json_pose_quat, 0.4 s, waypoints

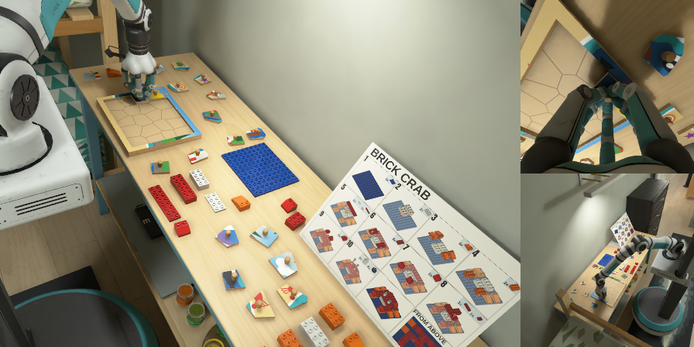R 477 501 42, 0 0 -100, 99 -15 0, 8, tips 0 -10 147, 13 -4 147, 8 11 147, -6 10 148, -10 -3 147. Base. Camera 66 -612 792, 50 55 -67, 82 -55 16
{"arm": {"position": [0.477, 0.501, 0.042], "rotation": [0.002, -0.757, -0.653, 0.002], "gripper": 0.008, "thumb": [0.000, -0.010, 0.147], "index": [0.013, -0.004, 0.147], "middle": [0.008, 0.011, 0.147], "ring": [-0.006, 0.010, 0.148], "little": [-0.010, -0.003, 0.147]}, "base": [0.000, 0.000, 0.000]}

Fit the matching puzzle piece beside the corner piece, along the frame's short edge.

{"arm": {"position": [0.479, 0.503, 0.040], "gripper": 0.000, "thumb": [0.001, -0.001, 0.142], "index": [0.006, -0.001, 0.143], "middle": [0.002, 0.004, 0.142], "ring": [0.002, -0.002, 0.140], "little": [-0.003, -0.001, 0.144]}}
